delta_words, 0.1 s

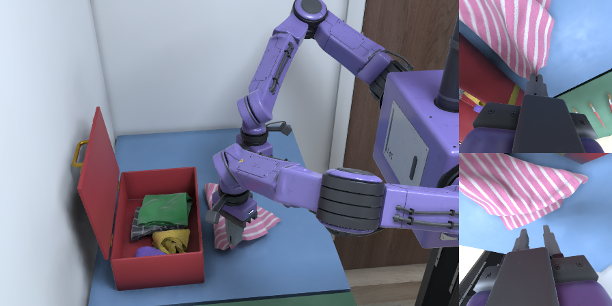R 48 797 1030, -1 100 1, -55 -1 83, 33. L -2 822 840, 0 100 0, 74 0 -67, 2. Base. Camera 890, -1 57 82, 100 2 0

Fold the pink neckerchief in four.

R right 28 down 18 near 26 ccw 10 tipright 1 L right 0 close 1 B500500500
